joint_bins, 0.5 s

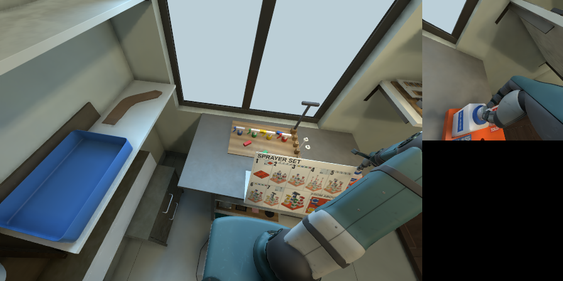R joints 47 44 94 3 -4, 513 -467 171, 0 -6 -100, 72 -70 4, 2, tips 15 34 124, 16 57 125, 7 45 63. Torso joints 671. Base. Camera 14 187 855, 60 11 -79, 19 -98 0

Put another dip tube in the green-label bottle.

128 128 128 128 128 26 128 126 128 128 133 128 128 126 135 128 128 128 128
